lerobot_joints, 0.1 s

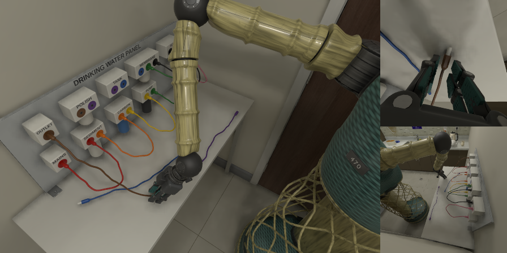R joints 105 32 32 117 34 50 123, 694 -198 43, 51 -7 -86, 12 99 -1, 26. Torso joints 782. Base. Camera 683 231 867, -17 -67 -72, -98 20 4
{"j1.pos": 105.0, "j2.pos": 31.7, "j3.pos": 31.5, "j4.pos": 117.5, "j5.pos": 34.0, "j6.pos": 50.0, "j7.pos": 122.8, "grip.pos": 23, "t1.pos": 782.2, "forward.pos": 0.0, "left.pos": 0.0, "turn_left.pos": 0.0}

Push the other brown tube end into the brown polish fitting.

{"j1.pos": 103.9, "j2.pos": 31.5, "j3.pos": 31.7, "j4.pos": 116.2, "j5.pos": 33.6, "j6.pos": 49.6, "j7.pos": 122.8, "grip.pos": 23, "t1.pos": 782.4, "forward.pos": 0.0, "left.pos": 0.0, "turn_left.pos": 0.0}
